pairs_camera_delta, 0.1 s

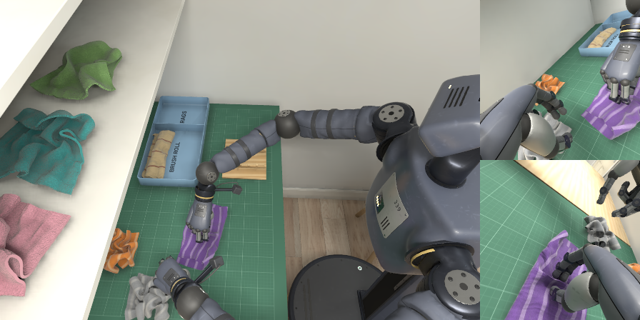R -114 245 1146, 0 63 78, -25 75 -61, 14, tips 15 35 124, 23 63 125, 6 65 125, -10 41 63, -21 40 57. L -171 316 961, 2 36 93, 78 57 -24, 29, tips 15 -25 124, 23 -69 125, 7 -69 125, -10 -40 66, -22 -39 59. Base. Camera 1840, 0 -63 -78

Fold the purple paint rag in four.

R: position x=+0 y=+1 z=+1 grip=+6 thumb thumb_x=+0 thumb_y=-7 thumb_z=+1 index index_x=+1 index_y=+5 index_z=+1 middle middle_x=+0 middle_y=+4 middle_z=+1 ring ring_x=+0 ring_y=+0 ring_z=+2 little little_x=+0 little_y=+0 little_z=+2 | L: position x=+0 y=+0 z=+0 grip=+1 thumb thumb_x=+0 thumb_y=+0 thumb_z=+0 index index_x=+0 index_y=+0 index_z=+0 middle middle_x=+0 middle_y=+0 middle_z=+0 ring ring_x=+0 ring_y=+0 ring_z=+0 little little_x=+0 little_y=+0 little_z=+0 | base forward=+0 left=+0 turn_left=+0.0
